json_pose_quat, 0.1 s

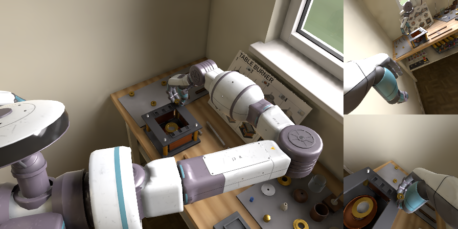R 609 -457 132, 0 0 -100, 86 52 0, 16, tips 21 40 153, 34 78 154, 8 76 154. L 500 178 255, 1 0 -100, -50 86 -1, 58, tips 21 -19 153, 30 -97 154, 6 -97 155. Base. Camera -311 -256 1100, 65 -12 -75, -19 -98 0
{"right": {"position": [0.609, -0.457, 0.132], "rotation": [0.000, -0.492, -0.871, 0.001], "gripper": 0.016, "thumb": [0.021, 0.040, 0.153], "index": [0.034, 0.078, 0.154], "middle": [0.008, 0.076, 0.154]}, "left": {"position": [0.500, 0.178, 0.255], "rotation": [0.004, -0.261, 0.965, -0.003], "gripper": 0.058, "thumb": [0.021, -0.019, 0.153], "index": [0.030, -0.097, 0.154], "middle": [0.006, -0.097, 0.155]}, "base": [0.000, 0.000, 0.000]}

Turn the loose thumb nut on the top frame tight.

{"right": {"position": [0.609, -0.456, 0.133], "rotation": [0.002, -0.619, -0.786, -0.004], "gripper": 0.002, "thumb": [0.023, 0.050, 0.150], "index": [0.033, 0.073, 0.153], "middle": [0.009, 0.074, 0.153]}, "left": {"thumb": [0.022, -0.019, 0.153], "index": [0.030, -0.098, 0.155], "middle": [0.006, -0.097, 0.154]}}
